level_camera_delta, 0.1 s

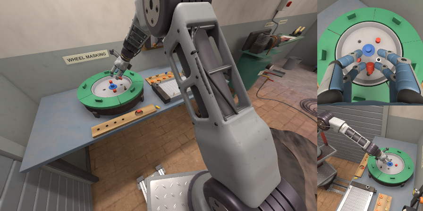R -278 365 634, -59 79 14, 25 1 97, 34, tips 18 -25 147, 18 25 147, -18 17 147, -18 -17 147. Base. Camera 551, 0 72 69, 100 0 0

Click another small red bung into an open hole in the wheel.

R522510513503480515500t500500500i500501501m500496499r500504499 B500500500
